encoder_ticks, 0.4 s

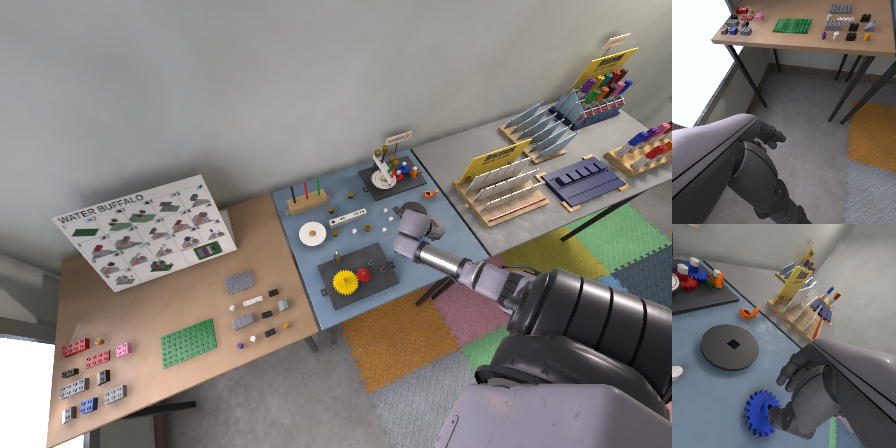R joints -18 33 83 -1 -82 119, 233 -600 67, 0 -1 -100, -39 -92 1, 28, tips 15 25 124, 22 68 125, 5 69 125, -11 40 66, -27 38 59. L joints -62 26 133 20 -56 34, 77 288 132, -41 -34 -84, -86 -17 49, 96, tips 15 12 123, 26 -105 124, 5 -106 125, -16 -106 122, -40 -102 103. Torso joints 621. Base. Head -53 60. Camera 200 -53 936, 30 -40 -87, -80 -60 0
1844,2419,2989,2032,1120,3402,28,15,25,124,22,68,125,5,69,125,-11,40,66,-27,38,59,1342,2343,3560,2276,1415,2440,96,15,12,123,26,-105,124,5,-106,125,-16,-106,122,-40,-102,103,621,0,0,2048,1447,2731

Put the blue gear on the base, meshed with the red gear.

1877,2379,2908,1990,1173,3395,28,15,25,124,22,68,125,5,69,125,-11,40,66,-27,38,59,1343,2342,3560,2276,1414,2440,96,15,12,123,26,-105,124,5,-106,125,-16,-106,122,-40,-102,103,621,0,0,2048,1447,2731
